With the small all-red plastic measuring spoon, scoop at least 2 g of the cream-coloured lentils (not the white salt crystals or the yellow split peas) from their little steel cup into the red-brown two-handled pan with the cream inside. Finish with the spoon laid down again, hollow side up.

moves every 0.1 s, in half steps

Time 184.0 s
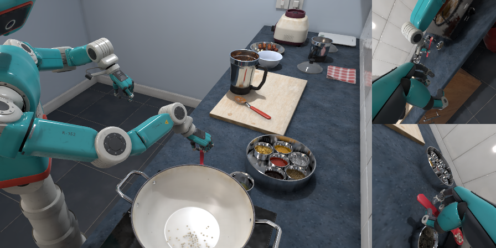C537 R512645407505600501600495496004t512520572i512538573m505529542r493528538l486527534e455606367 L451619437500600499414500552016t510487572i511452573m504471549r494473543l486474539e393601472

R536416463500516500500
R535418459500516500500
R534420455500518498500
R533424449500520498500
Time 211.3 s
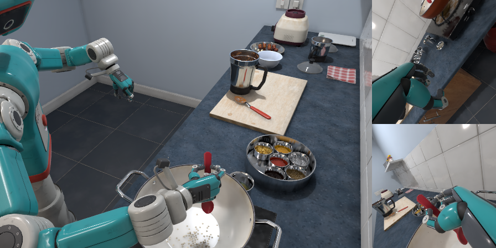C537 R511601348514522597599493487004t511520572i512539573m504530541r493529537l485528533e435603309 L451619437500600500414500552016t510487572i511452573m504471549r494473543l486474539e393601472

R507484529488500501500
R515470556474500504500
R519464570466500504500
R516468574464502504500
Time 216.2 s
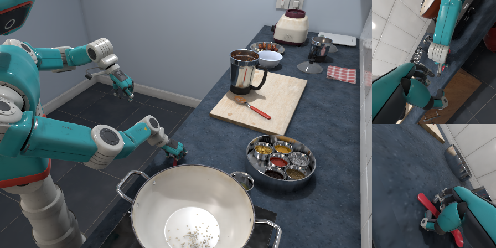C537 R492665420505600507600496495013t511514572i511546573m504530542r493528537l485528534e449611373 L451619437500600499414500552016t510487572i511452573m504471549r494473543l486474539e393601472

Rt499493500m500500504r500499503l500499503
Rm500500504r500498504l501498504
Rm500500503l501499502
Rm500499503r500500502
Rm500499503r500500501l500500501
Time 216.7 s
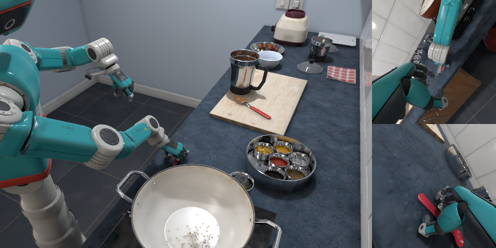C537 R492665420505600507600496495022t510509572i511553573m504530547r493527542l486526537e449611373 L451619437500600499414500552016t510487572i511452573m504471549r494473543l486474539e393601472

Rr500500501
R497490497r500500501
R497474497l501500501
R497458497r500500501
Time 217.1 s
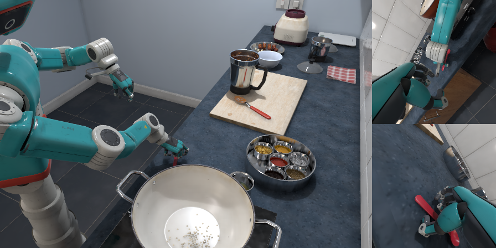C537 R492661420505600507600496495022t510509572i511553573m504529549r493527543l486526539e450611372 L451619437500600499414500552016t510487572i511452573m504471549r494473543l486474539e393601472

R497448497
R499442496e522478489
R500440500e519474495
R500440502e516474500
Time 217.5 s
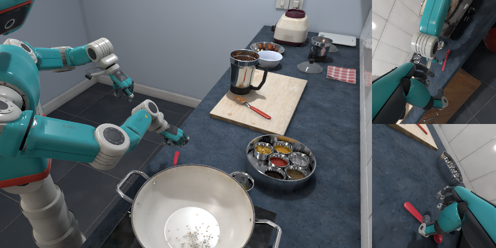C537 R492650421505600507600495495022t510509572i511553573m504529549r493527544l486526539e454607369 L451619437500600499414500552016t510487572i511452573m504471549r494473543l486474539e393601472

R501440504
R501442506
R501442506
R501442506
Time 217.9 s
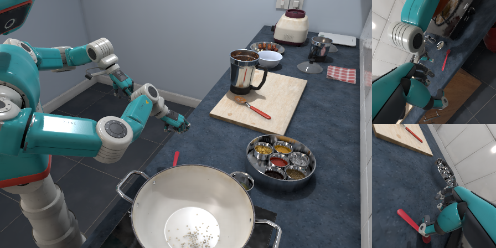C537 R493637423505600507600496495022t510509572i511553573m504529549r493527544l486526539e457602369 L451619437500600499414500552016t510487572i511452573m504471549r494473543l486474539e393601472

R501448506
R501458504
R500472502
R500484498
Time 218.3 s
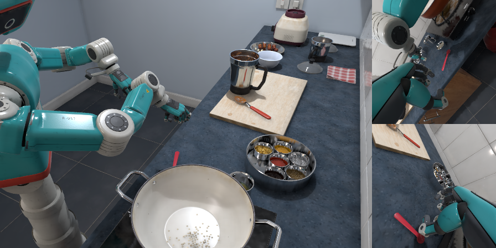C537 R493630424505600507600496495022t510509572i511553573m504529549r493527544l486526539e458598370 L451619437500600499414500552016t510487572i511452573m504471549r494473543l486474539e393601472

hold
hold
hold
hold
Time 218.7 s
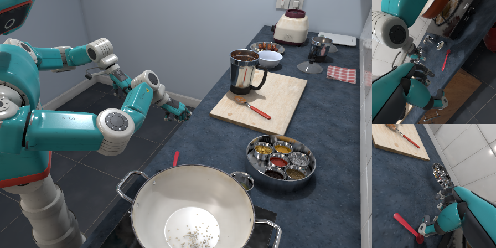C537 R493630424505600507600496495022t510509572i511553573m504529549r493527544l486526539e458598370 L451619437500600499414500552016t510487572i511452573m504471549r494473543l486474539e393601472

hold
hold
hold
hold
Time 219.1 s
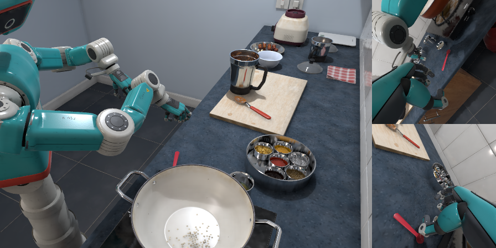C537 R493630424505600507600496495022t510509572i511553573m504529549r493527544l486526539e458598370 L451619437500600499414500552016t510487572i511452573m504471549r494473543l486474539e393601472

done
